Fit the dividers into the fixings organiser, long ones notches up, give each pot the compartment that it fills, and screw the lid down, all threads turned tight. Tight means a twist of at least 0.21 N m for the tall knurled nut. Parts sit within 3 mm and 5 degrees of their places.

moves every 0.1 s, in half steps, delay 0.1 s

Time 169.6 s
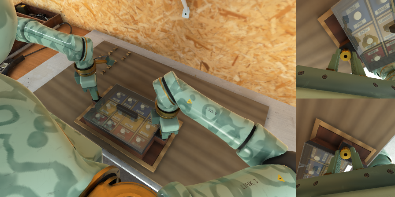C551 R518643324499600501506501400025e570593273 L453644365500600500512500401027e384586391

R496500498498618501500 L496500500501620502500
R496500498498592501500 L496500500501592502500
R496500498498546501500 L496500500501548502500
hold
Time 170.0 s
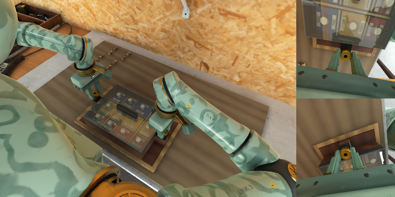C551 R518643324499600501433501426025e568599273 L453644364500600500438500422027e384590390

hold
hold
R496500498498500501513 L496500500501498502511
hold
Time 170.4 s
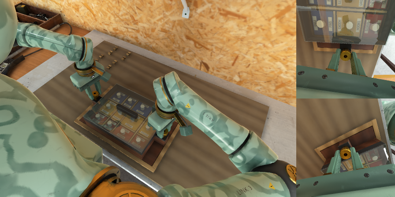C551 R518643324500600501429501430025e568600273 L453644364500600500432500426027e384591390

hold
L500498500
R502498499500474500500 L502498499500476500500
R502498499500428500500 L500498500500432500500
